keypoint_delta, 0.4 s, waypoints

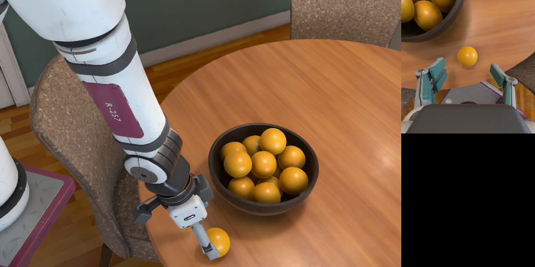R 7 686 431, 30 95 9, 30 0 -95, 93. Camera 775, 0 71 70, 100 0 0

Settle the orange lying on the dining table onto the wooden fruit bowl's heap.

R521551508500500501500500501
